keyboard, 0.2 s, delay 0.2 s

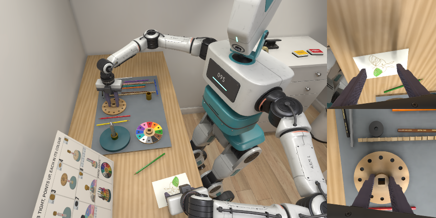R -275 771 791, 0 100 0, 100 0 -3, 35. L 69 748 281, -14 87 48, -96 0 -28, 76. Base. Camera 1640, 1 71 70, 100 -2 0

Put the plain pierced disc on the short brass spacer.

R> r12 s5 x10
